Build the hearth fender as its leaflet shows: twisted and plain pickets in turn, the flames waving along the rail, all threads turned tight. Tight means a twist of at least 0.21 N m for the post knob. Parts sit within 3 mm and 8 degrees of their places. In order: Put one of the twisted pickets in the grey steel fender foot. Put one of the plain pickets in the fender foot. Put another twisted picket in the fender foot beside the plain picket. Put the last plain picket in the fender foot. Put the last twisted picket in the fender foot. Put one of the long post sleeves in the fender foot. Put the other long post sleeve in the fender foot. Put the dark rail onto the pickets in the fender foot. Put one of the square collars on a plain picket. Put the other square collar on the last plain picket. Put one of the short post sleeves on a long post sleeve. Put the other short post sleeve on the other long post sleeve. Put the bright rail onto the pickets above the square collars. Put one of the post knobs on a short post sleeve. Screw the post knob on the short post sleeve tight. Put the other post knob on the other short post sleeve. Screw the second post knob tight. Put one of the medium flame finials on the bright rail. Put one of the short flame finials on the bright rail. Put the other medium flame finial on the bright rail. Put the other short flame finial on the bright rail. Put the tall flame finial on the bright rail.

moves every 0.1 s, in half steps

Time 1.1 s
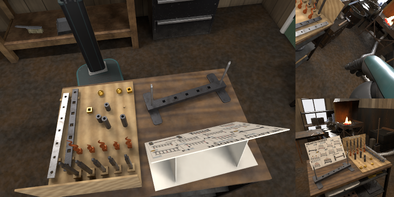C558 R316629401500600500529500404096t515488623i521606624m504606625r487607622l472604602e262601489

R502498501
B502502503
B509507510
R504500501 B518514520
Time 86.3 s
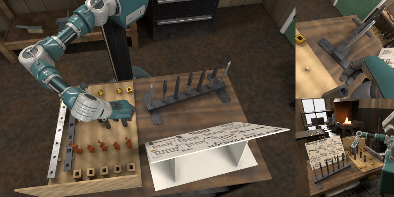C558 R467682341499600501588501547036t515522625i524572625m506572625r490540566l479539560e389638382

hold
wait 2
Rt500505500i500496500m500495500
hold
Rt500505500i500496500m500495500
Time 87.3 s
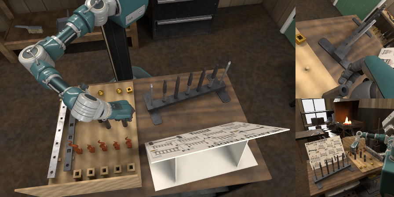C558 R467682341499600500588501547019t515530625i524565625m506563626r490540566l479539560e389638382

Rt500499500i500496500m500499500
Ri500495500
Rt500508497i499498499m500497498l500500499
Rt501516496i499497499m500494498r500500497l500500497
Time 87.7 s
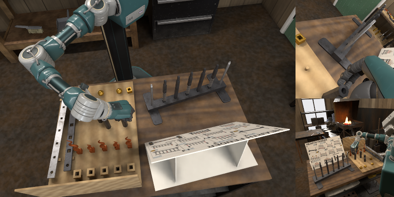C558 R467682341499600500588501547018t515529625i524562626m506562625r490540566l479539560e389638382

Rt501514497i499498499
R500486503t501513497i499496499r500500497
R500466503i499494498m499493497r500500497l501501497
R510446507498504499500m499492497
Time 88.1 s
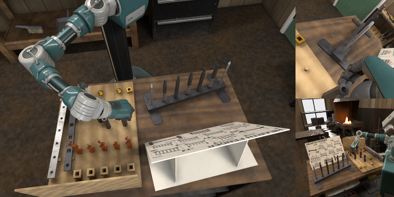C558 R467680341499600500588501547016t515532624i524563626m506563626r490540562l479539556e390638382

R525432513500512500500t501512496r500500497
R546428521500518500500t501514496i499493498m500492497r500500497l500500498
R569430528500524500500t501516494m500491496l500500498
R584436534500528500500t501517494i499492497r500501497l500500498
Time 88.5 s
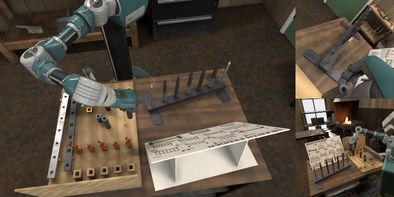C558 R477666344499600500593501536015t515532624i524563625m506562626r490540559l479540553e393637380

R590444536500530500500l500501498
R593448538501530498500
R593452538501532498500e554492473
R595456539498534499500r499501499l500501499
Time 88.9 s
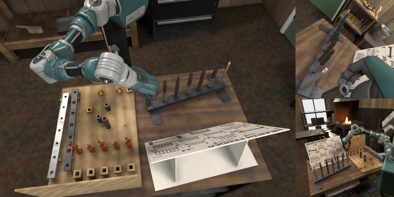C558 R497655351499600501599501514015t515532624i524562625m506562625r490541557l479541552e404637374

R597458540498536499500
R597460543500536500500
R596462542500536500500r500502499
R596462542498536499500
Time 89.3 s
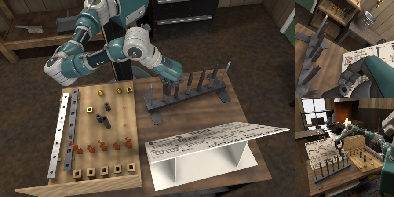C558 R517647359499600501599501488015t515532624i524562625m506562625r490542556l478542551e421634368

R597464543500536497500
R596466545500536500500
R596466548500536500500e603464501
R596468548498536499500e600460508
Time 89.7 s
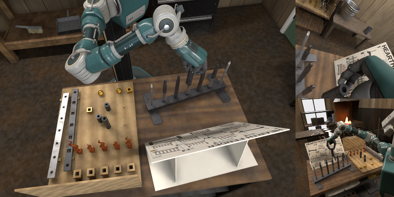C558 R538640368499600501593501462015t515532624i524562625m506562625r490543556l478542551e442628367

R595470549498534499500e606462517
R594472551500534500500e607464526
R596474552500532500500e606464535
R595480554498530499500e604464543
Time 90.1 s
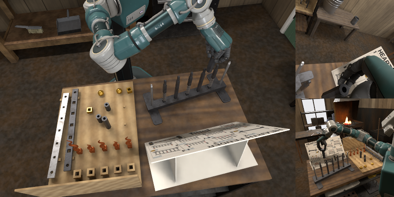C558 R558634378499600500581501441015t515532624i524562625m506562625r490543556l478542551e465620372

R595484556498530499500e605468553
R586492555498526499500e593474555
R574502548498520499500
R551514535498516499500
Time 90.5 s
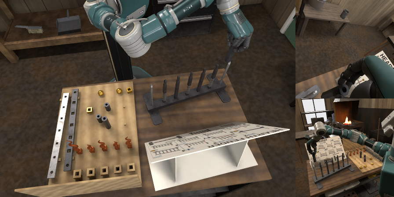C558 R577633388500600500568500427015t515532624i524562625m506562625r490543556l478542551e485614383

R528522523500510500500
R512520511
R502510504
R500502503500500497500
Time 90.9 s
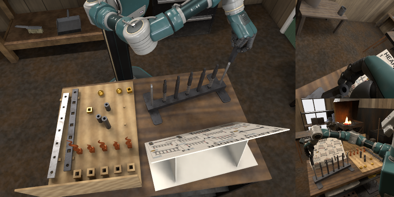C558 R581637391500600500565500424015t515532624i524562625m506562625r490543556l478542551e489615386

R499498504
hold
hold
hold
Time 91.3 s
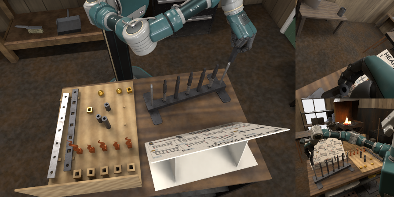C558 R581637391501600500565499424015t515532624i524562625m506562625r490543556l478542551e489616385

R498498503496498502500
R496498505493498503500
R498498506494498501500
hold
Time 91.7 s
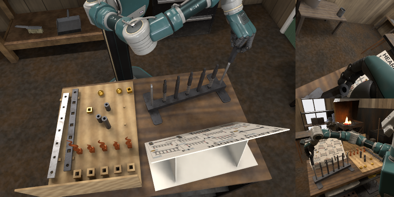C558 R581637391500600496565498424015t515532624i524562625m506562625r490543556l478542551e489615386

R500500503
R500502503
R500506503
R499510504
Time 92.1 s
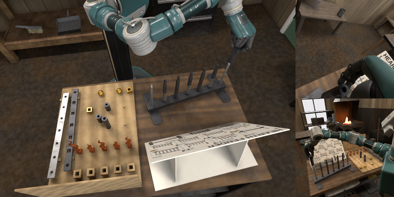C558 R581638391500600496566497425015t515532624i524562625m506562625r490543556l478542551e489616385

R498512503
R498512503
R500514503
R500514503
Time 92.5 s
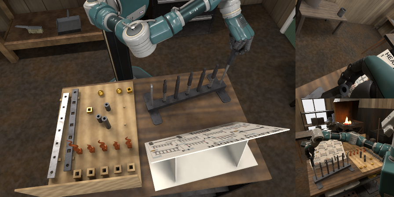C558 R581641391500600496566497425015t515532624i524562625m506562625r490543556l478542551e489618385

Rt501516495m500490495
hold
hold
hold
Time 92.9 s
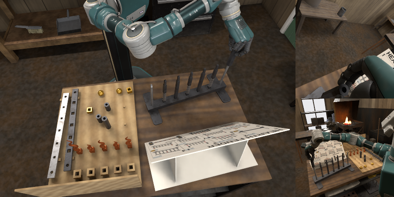C558 R581642391500600496566497425015t515532624i524562625m506561625r490543556l478542551e488618384

R500520503
R500546503
R500566503e497534490
R500572503e493532490
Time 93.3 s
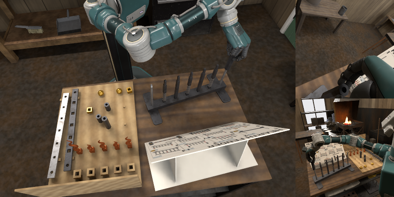C558 R581651391500600496566497425015t515532624i524562625m506561625r490543556l478542551e488623383

R499574504
R499574502
R499574502
R500574503
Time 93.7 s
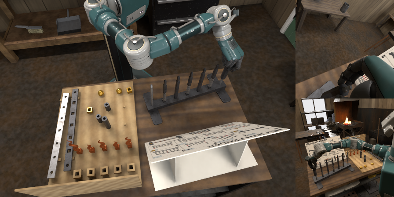C558 R581667391500600496566497425015t515532624i524562625m506561625r490543556l478542551e487631381

R500564503500502500500
R500548503
R499524504500500500500
hold
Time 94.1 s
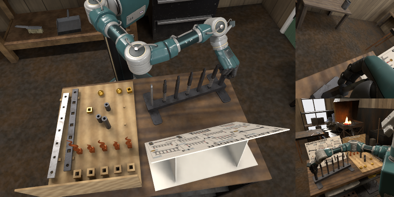C558 R581678391499600497565498424015t515532624i524562625m506561625r490543556l478542551e486637381

R499498502
hold
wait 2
R500496503t500508498i499496499m500495498
R500490503t500499500i500499500m500499500
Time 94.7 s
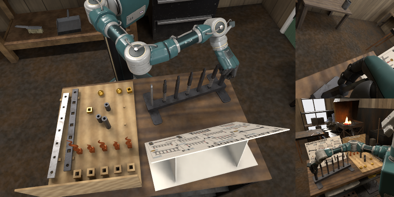C558 R580678391499600497565498424016t515531624i524562625m507562625r490543556l478542551e486637381

R500470503i500501500m500501500
R500448503t500499500i500502500m500502500
R499422504t500499500i500503500m500503500e508452506
R499408504t500495500i500506500m500506500r500499502l500499501
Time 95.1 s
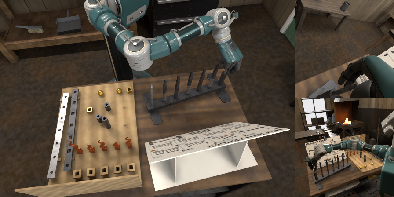C558 R581665391500600497565498424020t515529625i524565625m507564625r490543556l478542551e487631381

R498406503t500492500i500509500m500509500r500496504l501497503
R493418500t500493500i500506500r500499505l501498505
R479432492r500499503
R460444483500502500500r500500506l500500502
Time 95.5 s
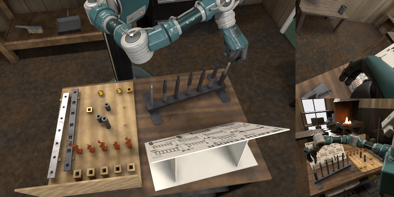C558 R578649390500600497565498424035t515522625i524572625m507572625r490541561l479539555e486623382

R434458475500504500500l500500503
R415468468502504501500r500499505e429488461
R403480464502506501500r500500502l500500503
R400488464500508500500
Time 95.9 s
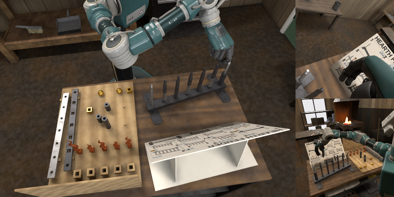C558 R559643382500600498562498422035t515522625i524572625m507572625r490540566l478539558e472620375

R400500464500508500500
R400504464502506501500l501500501
R400506464502506501500e403512477
R400508464502508501500e403510484
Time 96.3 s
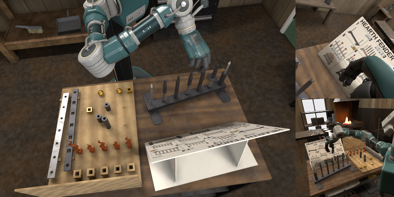C558 R538644374500600498558498419035t515522625i524572625m507572625r490540566l479539559e452623368

R400510464502508501500e401512490
R400514464502508501500
R400516464502508501500
R400518464502508501500
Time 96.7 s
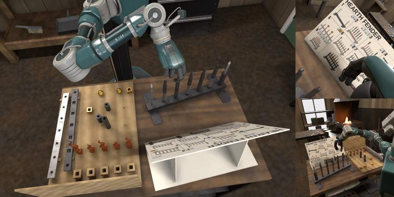C558 R516647366500600500553499415035t515522625i524572625m507572625r490540566l479539559e430627367

R401518466500508500500
R401522466499508502500
R401524466499506502500
R403526464502506501500
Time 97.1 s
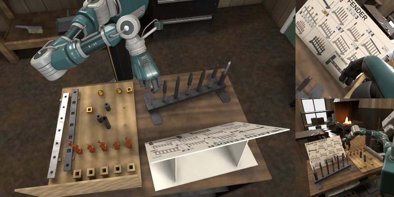C558 R495652358500600500549500413035t515522625i524572625m507572625r490540566l479539559e408631372

R403528464
R405530464500502500500
R405532464
R405534464500502500500
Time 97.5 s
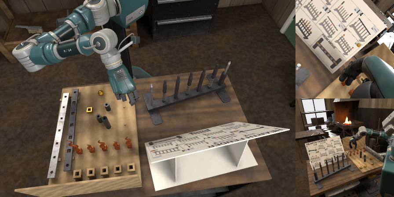C558 R475659350500600500547500412035t515522625i524572625m507572625r490540566l479539559e386633384

R407538462
R408542463e428498572
R414548465e442500567
R423550466
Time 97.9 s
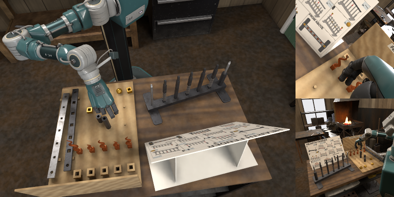C558 R455669342500600501547500412035t515522625i524572625m507572625r490540566l479539559e371632399

R442548475
R462542485
R482524494
R496508499
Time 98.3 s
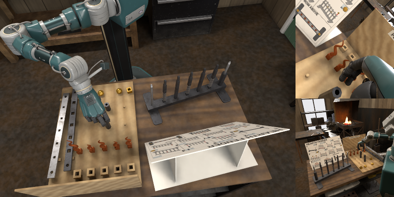C558 R448676339500600501547500412035t515522625i524572625m507572625r490540566l479539559e367631406

hold
hold
hold
hold
Re498514499
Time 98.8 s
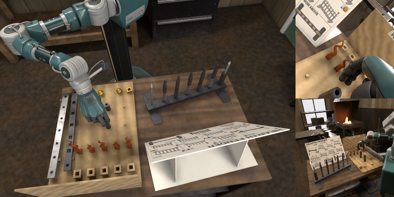C558 R448676339500600500547500412035t515522625i524572625m507572625r490540566l479539559e367631406

Re500522497
hold
hold
hold
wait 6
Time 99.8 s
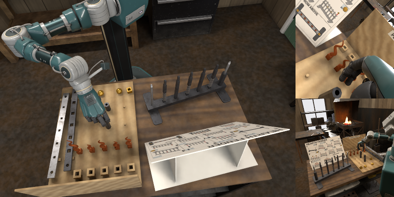C558 R448676339500600500547500412035t515522625i524572625m507572625r490540566l479539559e367634405

Re517616490
Re524640488
Re529626487
Re533602485
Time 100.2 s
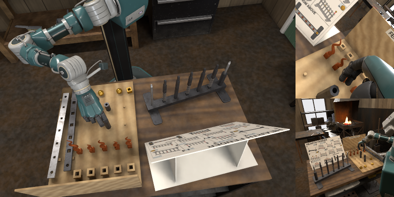C558 R446675338500600500545500411035t515522625i524572625m507572625r490540566l479539559e368645405

Re533592485
hold
hold
hold
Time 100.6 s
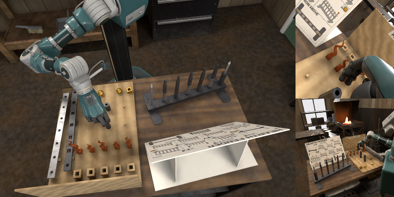C558 R448676339500600501547501412035t515522625i524572625m507572625r490540566l479539559e372656403

hold
hold
R500512503
R502526504497498500500
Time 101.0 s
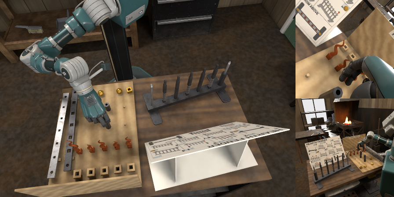C558 R448678339500600500547501412035t515522625i524572625m507572625r490540566l479539559e372657403

R502530504
R500524503
R502512501
R500504503
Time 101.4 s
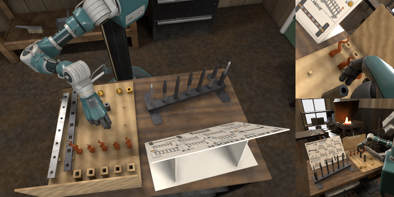C558 R449682339499600499548500412035t515522625i524572625m507572625r490540566l479539559e371658405

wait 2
Rt500504500i499498501m500497500
Rt500506500i499496501m500495500
Ri500495500m500495500
Rt500505500i500493500m500495500
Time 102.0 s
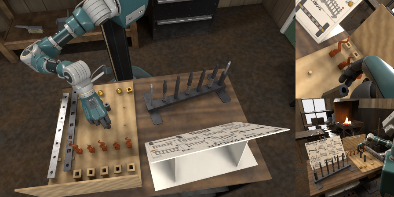C558 R448682339499600499548500412027t515526625i524568626m507568625r490540566l479539559e371658405

Rt500505500i500493500m500495500
Rt500505500i500494500m500495500
Rt500505500i500493500m500495500
Rt500499500i500498500m500495500
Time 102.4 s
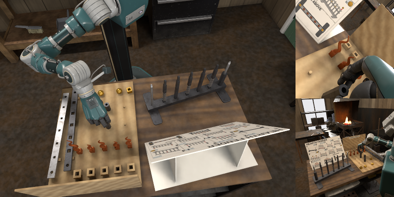C558 R448682339499600499548500412018t515530625i524562626m507563626r490540566l479539559e371658405

Rt500503499i499497499m500499499
Rt501510497i499495498m500497498r500500499l500500499
Rt501517495i499492497m499496497r500500497l500500497
Rt501515496
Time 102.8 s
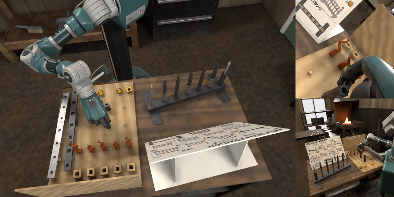C558 R448682339499600499548500412016t515530624i524561626m506562625r490540565l479539558e371658405

R500494503m500495498r500500497
R502478501r500500497l501501498e505502494
R503456502l501501498e508494486
R515432506500496500500t502514496m500494498r500500497l501501498e512478474
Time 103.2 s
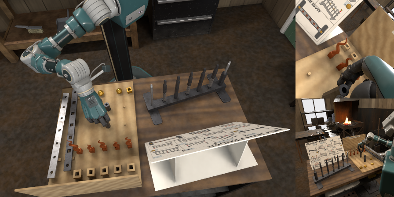C558 R449678339500600500547500412015t514531624i525561626m507562625r490540561l479540555e372657404

R529416514500492500500r500500497l500500498e516460465
R545410520500490500500t503516495i498491497l500500498e522448456
R556414525499490502500t503517495m499493497r500501497l500500498
R565418530497488500500t503518494i497490497l500501498
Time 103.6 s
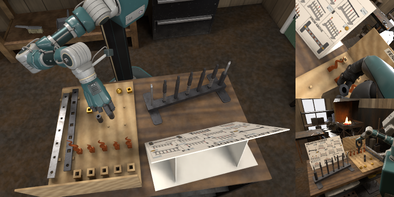C558 R457661342499600499553500415015t515531624i525561626m506562625r490540558l479540553e376647395

R568420532498488499500
R570424536498488499500m500493497r499501499
R571428539498488499500
R573434543500488500500
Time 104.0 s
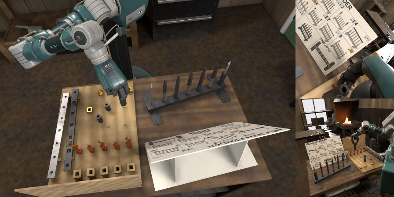C558 R472645349500600498560498420015t515532624i524562626m506561625r490541557l479541551e383630387

R574436544500488500500r500502499l500501499
R579446547498492499500
R580458550498494499500
R572478547
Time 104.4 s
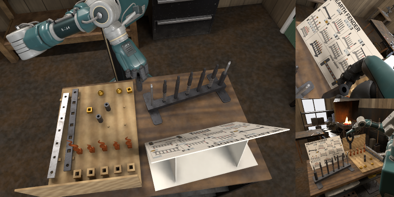C558 R489634358500600497565498424015t515532624i524562626m506561625r490543556l478542551e394613382

R559496538
R536512526
R517518515
R505514506t501517495i498488496
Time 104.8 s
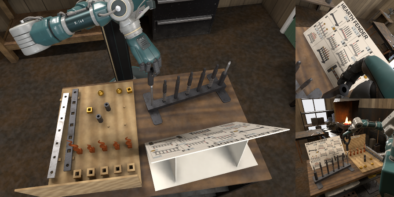C558 R498635363500600497566498425015t516532624i524562626m506561625r490543556l478542551e401608380

hold
hold
hold
R499500504
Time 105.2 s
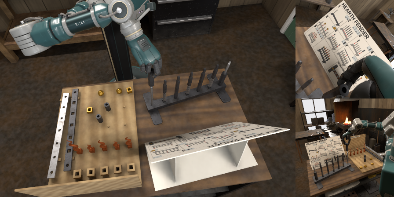C558 R498636363500600497566498425015t515532624i524561626m506561625r490543556l478542551e401608380

R500502507
hold
R502500504
R500506503
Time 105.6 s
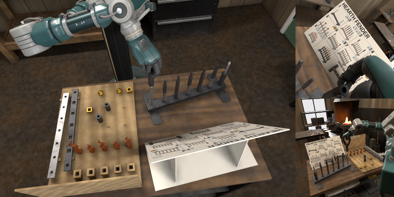C558 R498637364500600497566498425015t515532624i524561626m506561625r490543556l478542551e401608380

R500510503
R499512504
R499514504
R500514503
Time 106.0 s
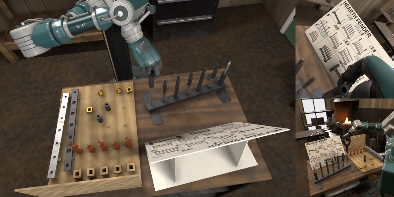C558 R498640364500600497566498425015t515532624i524561626m506561625r490543556l478542551e400610380

R500512503
R500506503
hold
hold
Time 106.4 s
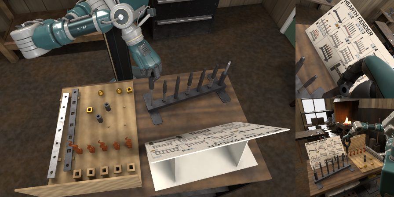C558 R498642364500600497566498425015t515532624i524561626m506561625r490543556l478542551e400610379

R500520503
R500544503e490516500
R498564503501502498500e487524501
R499568502e488528499
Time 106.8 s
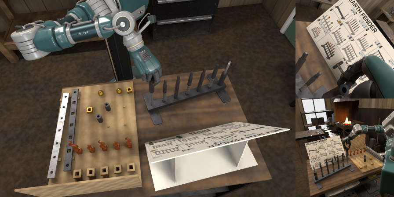C558 R498650364500600497565498424015t515532624i524561626m506561625r490543556l478542551e399613379

R499574502e490530497
R500574503501500498500e491526499
R498574503
R498572503
